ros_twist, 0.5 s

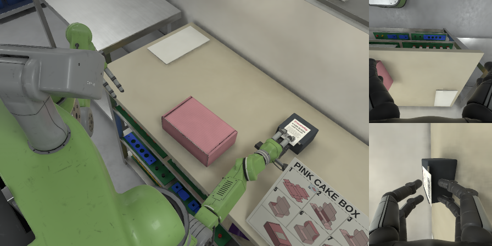R 761 -115 957, 97 2 -24, -24 -1 -97, 30, tips 18 -23 146, 18 23 146, -18 22 146, -18 -23 146. L 372 521 1037, 21 0 -98, 0 100 0, 126, tips 18 101 127, 18 -102 129, -18 -101 129, -18 101 129. Base. Camera -6 -370 1958, 41 45 -79, 75 -66 2

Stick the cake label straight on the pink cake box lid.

right_twist: {linear: {x: 0.003, y: 0.000, z: -0.001}, angular: {x: 0.00, y: 0.00, z: 0.00}}
right_gripper: {position: 0.030}
right_thumb: {thumb_x: 0.000, thumb_y: 0.000, thumb_z: 0.000}
right_index: {index_x: 0.000, index_y: 0.000, index_z: 0.000}
right_middle: {middle_x: 0.000, middle_y: 0.000, middle_z: 0.000}
right_ring: {ring_x: 0.000, ring_y: 0.000, ring_z: 0.000}
left_twist: {linear: {x: 0.000, y: 0.000, z: 0.000}, angular: {x: 0.00, y: 0.00, z: 0.00}}
left_gripper: {position: 0.126}
left_thumb: {thumb_x: 0.000, thumb_y: 0.000, thumb_z: 0.000}
left_index: {index_x: 0.000, index_y: 0.000, index_z: 0.000}
left_middle: {middle_x: 0.000, middle_y: 0.000, middle_z: 0.000}
left_ring: {ring_x: 0.000, ring_y: 0.000, ring_z: 0.000}
cmd_vel: {linear: {x: 0.000, y: 0.000}, angular: {z: 0.000}}
